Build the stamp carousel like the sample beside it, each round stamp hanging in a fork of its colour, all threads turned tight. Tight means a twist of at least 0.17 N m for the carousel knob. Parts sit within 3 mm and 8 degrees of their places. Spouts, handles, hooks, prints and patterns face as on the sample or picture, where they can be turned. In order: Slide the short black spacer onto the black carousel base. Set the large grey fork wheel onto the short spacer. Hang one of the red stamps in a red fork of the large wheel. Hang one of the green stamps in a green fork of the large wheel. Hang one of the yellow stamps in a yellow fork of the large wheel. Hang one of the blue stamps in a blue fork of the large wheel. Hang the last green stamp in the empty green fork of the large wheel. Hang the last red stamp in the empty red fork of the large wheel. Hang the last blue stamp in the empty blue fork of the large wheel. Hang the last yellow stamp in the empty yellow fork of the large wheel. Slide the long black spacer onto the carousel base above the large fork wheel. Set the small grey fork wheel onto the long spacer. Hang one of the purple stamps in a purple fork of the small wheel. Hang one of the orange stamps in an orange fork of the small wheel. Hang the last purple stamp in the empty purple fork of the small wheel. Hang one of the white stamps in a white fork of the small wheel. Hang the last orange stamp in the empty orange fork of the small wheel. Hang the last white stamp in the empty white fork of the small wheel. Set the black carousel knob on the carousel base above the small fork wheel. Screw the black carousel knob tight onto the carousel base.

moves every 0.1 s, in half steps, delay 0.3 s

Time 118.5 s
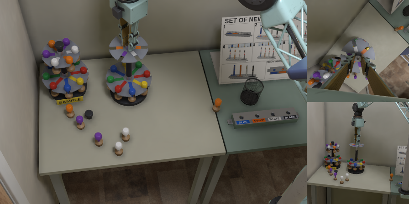C555 R491800527500600500567500426025e578669462

R501508498
R500514500
R500514500
R500514500
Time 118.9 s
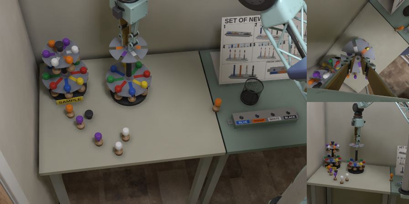C555 R491801527500600500567500426025e578668462

R500512500
R500508500
R501502498
hold
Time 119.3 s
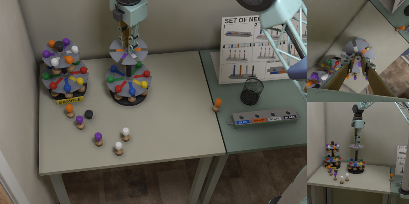C555 R491804527500600500568500426025e577670463

hold
hold
R500514500
R500530500
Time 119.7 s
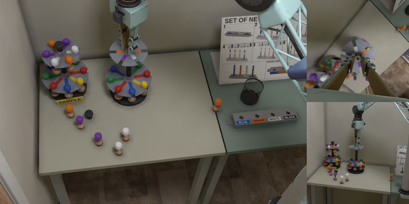C555 R491805526500600500568500426025e577670463

R500538500
R500528500
R500520500
R500518500
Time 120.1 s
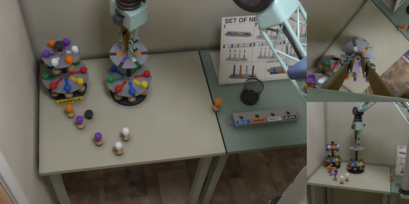C555 R491810526500600500568500426025e576671464

R500510500
hold
hold
R500506500500500500515
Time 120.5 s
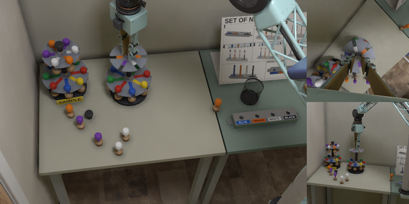C555 R491814527500600500568500426025e574673465

hold
hold
hold
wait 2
R500490500
